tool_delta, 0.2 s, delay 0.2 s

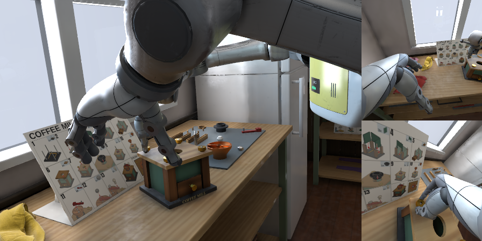R -143 315 1018, -1 100 1, -3 -1 100, 10, tips 16 32 134, 16 68 136, 7 48 68, -11 47 60. L -76 132 424, 8 86 51, 94 10 -32, 104, tips 9 10 133, 25 -112 135, 6 -113 135, -11 -113 131. Base. Camera 473, -2 23 97, 100 8 0

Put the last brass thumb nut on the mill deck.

R500501500500499502490t500510497i502489497m500500500r500499500 L502500501500500500500 B500500500
